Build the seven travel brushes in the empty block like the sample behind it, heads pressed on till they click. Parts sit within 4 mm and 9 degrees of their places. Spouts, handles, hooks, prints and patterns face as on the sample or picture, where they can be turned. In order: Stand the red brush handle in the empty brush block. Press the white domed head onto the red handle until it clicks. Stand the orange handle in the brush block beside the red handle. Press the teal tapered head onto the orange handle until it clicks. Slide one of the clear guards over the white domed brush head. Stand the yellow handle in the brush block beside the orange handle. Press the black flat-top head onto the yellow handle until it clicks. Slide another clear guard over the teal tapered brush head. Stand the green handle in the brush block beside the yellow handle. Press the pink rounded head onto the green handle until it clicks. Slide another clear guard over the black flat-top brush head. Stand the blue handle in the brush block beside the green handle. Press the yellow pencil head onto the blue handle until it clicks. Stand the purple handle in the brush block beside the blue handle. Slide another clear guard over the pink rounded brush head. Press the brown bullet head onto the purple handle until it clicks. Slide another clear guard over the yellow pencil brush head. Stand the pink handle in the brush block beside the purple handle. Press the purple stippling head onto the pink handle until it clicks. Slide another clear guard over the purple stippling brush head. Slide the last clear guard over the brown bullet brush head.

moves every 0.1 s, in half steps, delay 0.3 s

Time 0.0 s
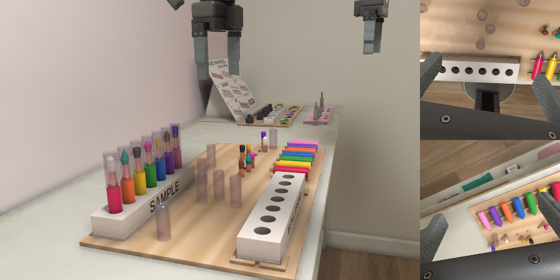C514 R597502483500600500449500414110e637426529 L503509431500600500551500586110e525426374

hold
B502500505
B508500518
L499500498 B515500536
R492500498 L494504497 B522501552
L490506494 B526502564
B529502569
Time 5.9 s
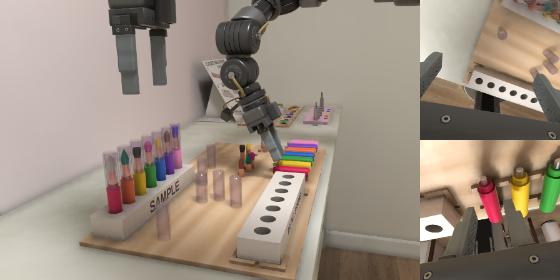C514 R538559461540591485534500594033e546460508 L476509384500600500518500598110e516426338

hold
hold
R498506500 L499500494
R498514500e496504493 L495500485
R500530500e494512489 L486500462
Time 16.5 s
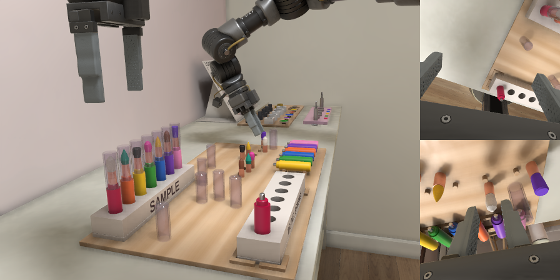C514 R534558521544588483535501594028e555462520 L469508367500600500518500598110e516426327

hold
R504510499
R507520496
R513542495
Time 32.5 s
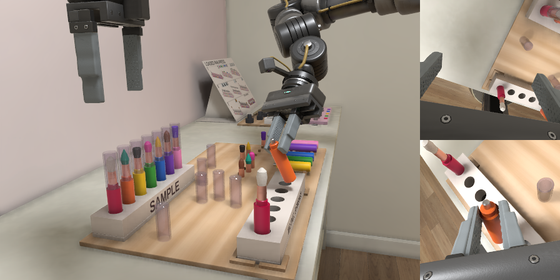C514 R526542412458569441434521572022e554478517 L469509367500600500518500598110e516426327

R478498419489476535500
R480500431488478533500
R486500452489484525500
R493500473493490518500
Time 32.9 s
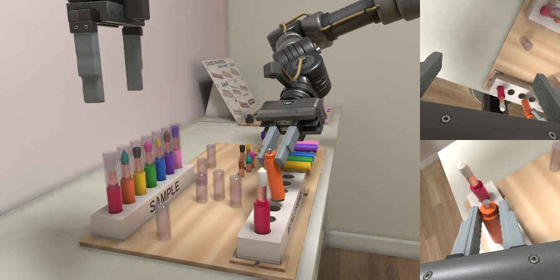C514 R521541395454554429420510559022e553494510 L469509367500600500518500598110e516426327

hold
R500500498499498504500
hold
hold
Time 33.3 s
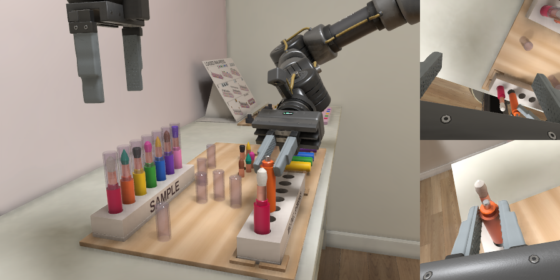C514 R519541386454543422414500551022e555504505 L469509367500600500518500598110e516426327

hold
R502502500
R502506498502500498500
R500516498
R500526498
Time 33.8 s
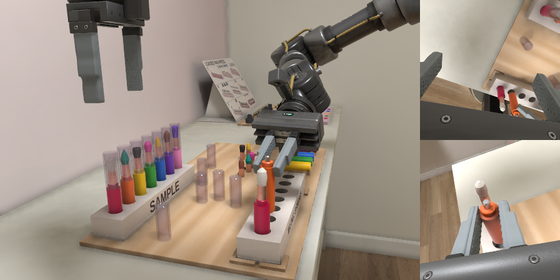C514 R519541386454542422414500551022e555505505 L469509367500600500518500598110e516426327

R500536500
R500538500
R500542502
R500534500
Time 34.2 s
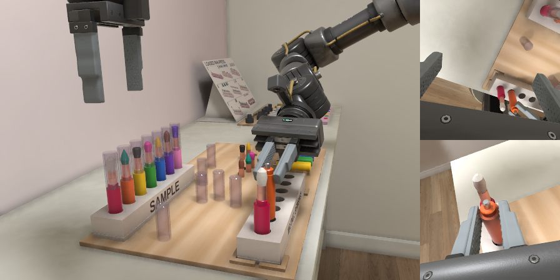C514 R519545386454543422414500551022e555506504 L469509366500600500518500598110e516426327

R502522500
R500512500500500500520
hold
hold
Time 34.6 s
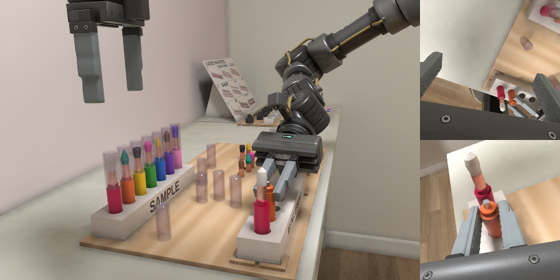C514 R519552386454543422414500551022e558511503 L469509367500600500518500598110e516426327

hold
hold
hold
R502498502
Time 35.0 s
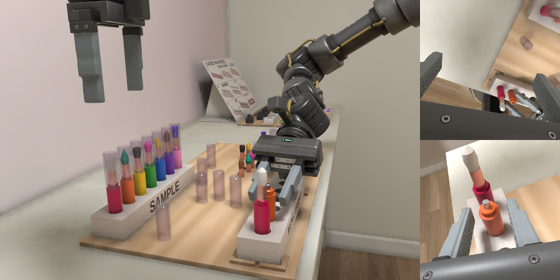C514 R519553386454543422414500551042e558512503 L469508367500600500518500598110e516426327

R501488506504500497500
R501478514509500494500
R498468533518502488500
R499472555527504480486e457396519
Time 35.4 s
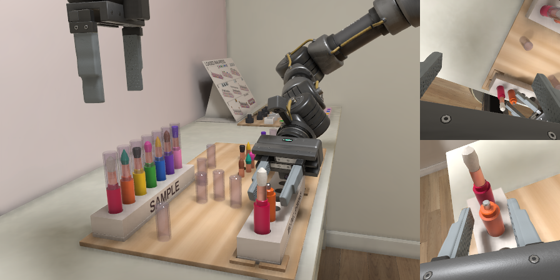C514 R519553386455543422414500551042e558512503 L469509367500600500518500598110e516426327

R497480576532504477500e457378521
R498494590536504474500
R499502596536504475500
R499500598538504474500
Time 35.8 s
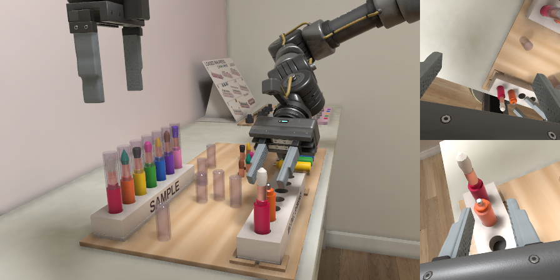C514 R519548393458557429415502552033e553500506 L469508367500600500518500598110e516426327

R502502600538504474500
R499502598538504474500
R499502598536506474500
R499500598536504474500e491428494
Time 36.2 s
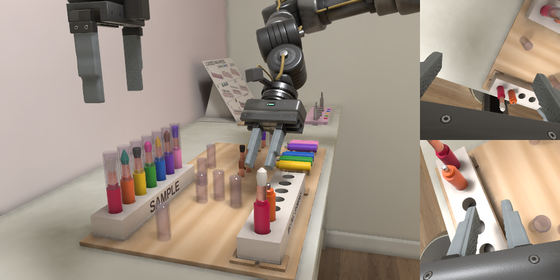C514 R518547411467577446416503555028e548479509 L469509367500600500518500598110e516426327

R502502600538504474500e491436487
R499500598538504474500e491440485
R501500596536504474500e489450478
R499500598536504474500e489458476
